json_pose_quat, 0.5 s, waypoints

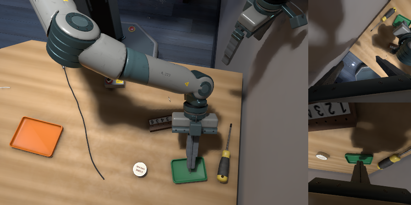R 855 -223 837, 55 -46 -70, 67 75 3, 1. L 707 86 1017, 0 0 -100, 0 -100 0, 128. Camera 874 -394 1625, -30 25 -92, 63 77 1
{"right": {"position": [0.855, -0.223, 0.837], "rotation": [0.368, 0.333, 0.859, -0.127], "gripper": 0.001}, "left": {"position": [0.707, 0.086, 1.017], "rotation": [0.001, -1.000, 0.000, 0.001], "gripper": 0.128}}

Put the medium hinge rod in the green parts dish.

{"right": {"position": [0.855, -0.224, 0.830], "rotation": [0.383, 0.313, 0.858, -0.139], "gripper": 0.000}, "left": {"position": [0.708, 0.085, 1.017]}}
